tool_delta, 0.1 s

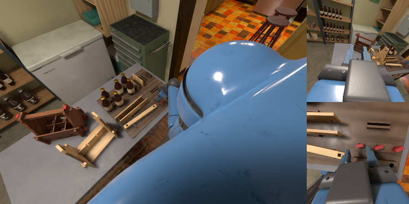R 40 800 560, -39 89 22, 49 0 87, 48. L -452 433 -194, -53 13 84, 84 -5 53, 26. Base. Camera 878, 0 84 54, 100 0 0

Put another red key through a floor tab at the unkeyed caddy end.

R496505503501499498500 L500500500 B500500500
